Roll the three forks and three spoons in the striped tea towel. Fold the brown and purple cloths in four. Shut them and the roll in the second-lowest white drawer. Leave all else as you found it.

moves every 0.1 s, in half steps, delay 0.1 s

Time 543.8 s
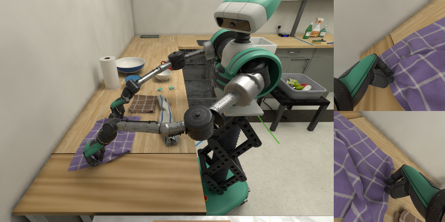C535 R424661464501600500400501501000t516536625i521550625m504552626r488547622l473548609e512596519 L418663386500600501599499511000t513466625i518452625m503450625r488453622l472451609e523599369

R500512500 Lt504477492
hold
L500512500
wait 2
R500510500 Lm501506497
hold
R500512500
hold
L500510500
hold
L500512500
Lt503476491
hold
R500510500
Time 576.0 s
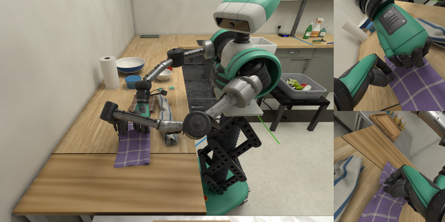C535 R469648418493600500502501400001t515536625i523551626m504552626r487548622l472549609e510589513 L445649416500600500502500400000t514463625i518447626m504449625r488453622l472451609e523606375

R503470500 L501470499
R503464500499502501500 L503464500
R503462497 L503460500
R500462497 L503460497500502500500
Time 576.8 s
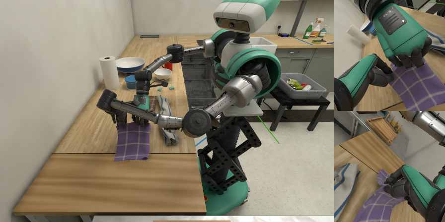C535 R469634417492600500500500400001t515536625i523551626m504552626r487548622l472549609e509583514 L446635415499600500501500400000t514463625i518447626m504449625r488453622l472451609e522602373

R503462494 L501460496
R503462494 L501462496501500501500
R501460493501502501500 L503462494
R501460490 L502462491500502500500
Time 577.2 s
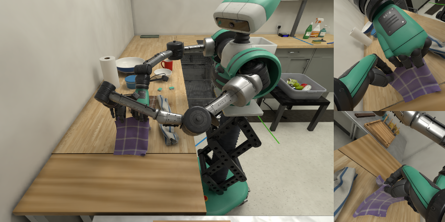C535 R469626416491600500500500400001t515536625i523551626m504552626r487548622l472549609e509579514 L446627414498600500500500400000t514463625i518447626m504449625r488453622l472451609e521599373

R501462487 L501462490499502501500
R501462487499502501500 L501462490
R501462487 L502462489
R502462486 L502462489500502500500
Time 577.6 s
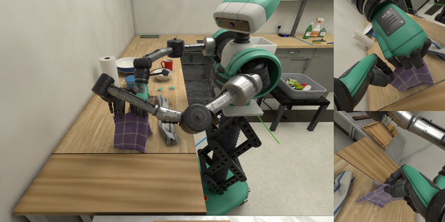C535 R469618413491600500499500400001t515536625i523551626m504552626r488548622l472549609e509575512 L446619412497600499499499400000t514463625i518447626m504449625r488453622l472451609e520596372

R502470489501500501500 L501470490
R502480491 L501480493
R498488496 L501488496
hold
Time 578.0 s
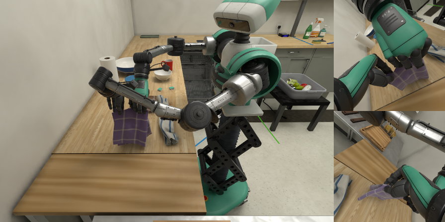C535 R470612411490599500499500400001t515536625i523551626m504552626r488548622l472549609e509572509 L446613410497600499498499400000t514463625i518447626m504449625r488453622l472451609e520593372

hold
hold
hold
L500500500501500501500
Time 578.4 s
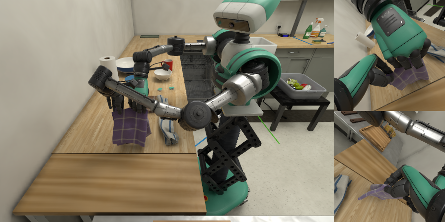C535 R469611411490599500499500400001t515536625i523551626m504552626r488548622l472549609e509572509 L446613410497600499498499400000t514463625i518447626m504449625r488453622l472451609e519593372

hold
hold
hold
hold
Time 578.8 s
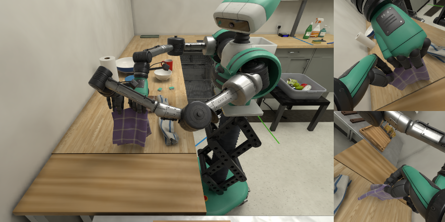C535 R469612411490599500499500400001t515536625i523551626m504552626r488548622l472549609e509572509 L446613410497600500498500400000t514463625i518447626m504449625r488453622l472451609e520593371

hold
hold
hold
hold
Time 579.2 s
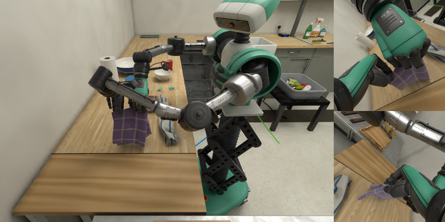C535 R469612411490599500499500400001t515536625i523551626m504552626r488548622l472549609e509572509 L446613410497600500498500400000t514463625i518447626m504449625r488453622l472451609e520593371

hold
R502502489494500500500 L501500490497500500500
R503504479490502502500e500504497 L501504479493500502500
R503510473485502502500e500510503 L502510472492500503500
R503514476480500504500 L503516476489500503500
R501524490479500502500 L501522490487500502500
